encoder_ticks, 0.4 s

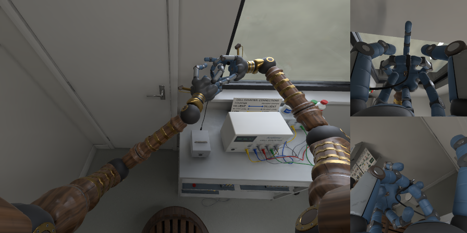R joints 52 65 -70 75 143 -78 102, 759 -186 1348, -5 100 -7, 1 -7 -100, 4, tips 0 -11 162, 115 0 177, 0 12 162, -116 0 177. L joints 14 31 -65 116 -29 -48 -79, 738 -187 1347, 89 -44 9, 30 75 59, 79, tips 0 50 179, 50 0 179, 0 -49 179, -50 0 179. Torso joints 515. Base. Head 0 50. Camera 115 -3 1755, 64 0 -77, 0 -100 0
2642,2787,1247,2905,3680,1162,3205,4,0,-11,162,115,0,177,0,12,162,-116,0,177,2207,2395,1314,3365,1720,1497,1145,79,0,50,179,50,0,179,0,-49,179,-50,0,179,515,0,0,2048,2049,2618

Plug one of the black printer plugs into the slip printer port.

2642,2787,1247,2905,3680,1162,3205,0,0,5,148,115,0,177,1,-13,139,-116,0,176,2208,2394,1313,3366,1721,1496,1144,70,0,45,179,44,0,179,0,-44,179,-44,0,179,515,0,0,2048,2049,2618
